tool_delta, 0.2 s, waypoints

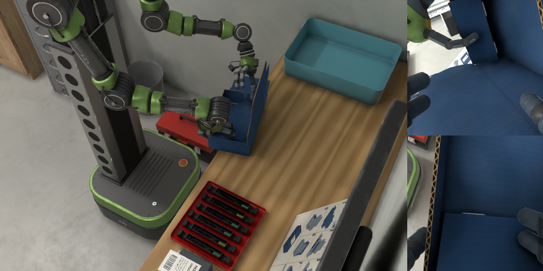R -15 1468 1083, 28 93 25, 96 -26 -11, 79, tips 0 -48 146, 12 48 147, -12 49 146. L 93 1401 1243, -12 25 -96, 49 86 16, 85, tips 0 52 146, 12 -50 147, -12 -50 147. Base. Camera 1522, -4 80 59, 100 5 0

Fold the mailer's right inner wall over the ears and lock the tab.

R498501505502494503498t500501500i500500500m500499501 L506508504504500497520t500520496i500499500 B500500500
